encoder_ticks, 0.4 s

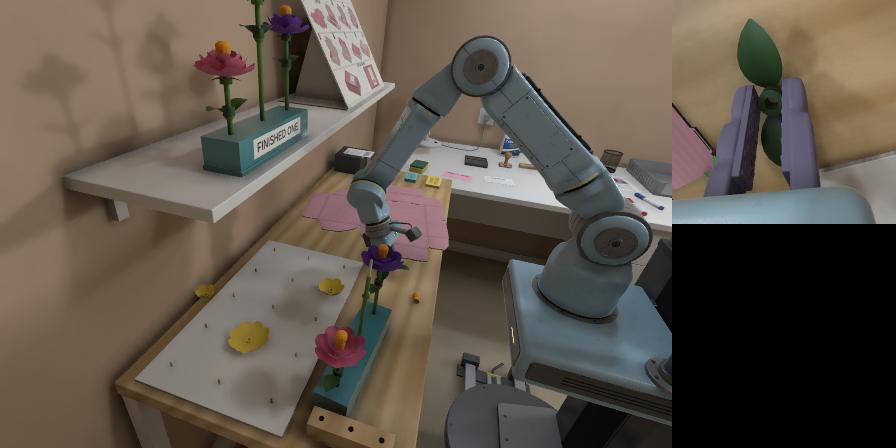R joints 2 44 7 111 -15 59 -3, 463 36 26, -42 7 -91, 18 98 0, 15. Torso joints 481. Base. Camera 390 753 535, 25 -83 -50, -95 -32 6
2075,2545,2125,3306,1882,2718,2015,15,481,0,0,2048

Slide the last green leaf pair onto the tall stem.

2075,2513,2127,3306,1887,2753,2019,15,481,0,0,2048
